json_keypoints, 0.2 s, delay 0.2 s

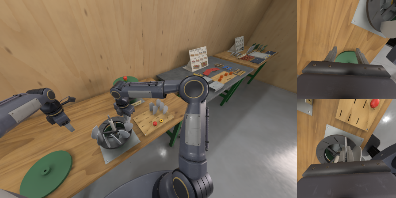R 460 -35 173, 4 -1 -100, -76 -65 -3, 2. L 513 285 176, 0 -1 -100, -86 -51 1, 60. Base. Camera 52 -29 672, 70 -26 -66, -35 -94 0
{"right": {"points": [455.1, -34.4, 292.9, 468.1, -28.0, 173.3, 451.2, -42.2, 172.7]}, "left": {"points": [513.3, 285.7, 296.3, 478.5, 264.2, 176.6, 547.6, 304.8, 176.1]}, "base": [0.0, 0.0, 0.000]}

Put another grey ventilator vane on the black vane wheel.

{"right": {"points": [424.5, -29.5, 293.0, 438.0, -28.1, 173.3, 419.3, -35.4, 172.8]}, "left": {"points": [513.4, 285.6, 296.3, 478.6, 264.2, 176.5, 547.7, 304.8, 176.0]}, "base": [0.0, -0.1, 0.000]}
